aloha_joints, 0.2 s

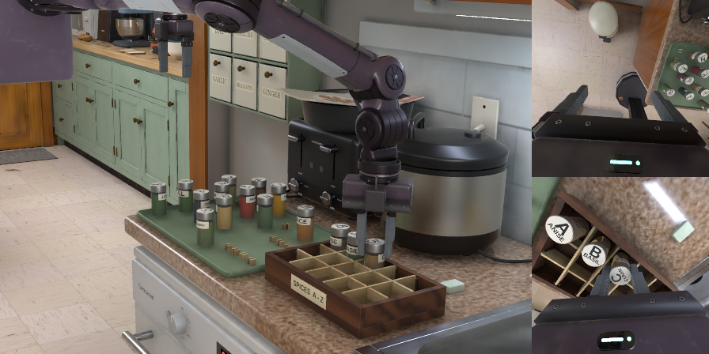R joints 88 63 -120 63 -60 13 51, 480 -536 79, 0 0 -100, 68 -74 0, 33. L joints 124 41 -126 98 -74 23 142, 510 241 292, 0 0 -100, 0 -100 0, 110. Torso joints 932. Base. Camera -370 -1468 527, 54 80 -25, 83 -55 1
[2.163, 0.714, -2.205, 1.705, -1.293, 0.400, 2.477, 1.00, 1.528, 1.094, -2.093, 1.098, -1.049, 0.227, 0.898, 0.30, 0.932, 0.000, 0.000, 0.000]

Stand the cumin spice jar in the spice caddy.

[2.163, 0.715, -2.205, 1.705, -1.293, 0.400, 2.476, 1.00, 1.522, 1.091, -2.092, 1.093, -1.045, 0.228, 0.899, 0.20, 0.932, 0.000, 0.000, 0.000]
